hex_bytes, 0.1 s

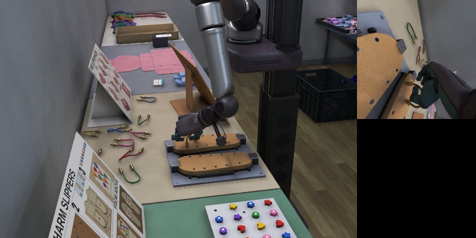R 0 623 1182, -8 76 64, -99 0 -13, 7, tips 18 31 106, 18 63 107, 6 43 74, -10 40 66, -22 39 59. Base. Camera 689, -2 42 91, 100 4 0

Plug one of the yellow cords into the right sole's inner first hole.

802801811800800800F27800800800800800800800800800800800800800800800800800800
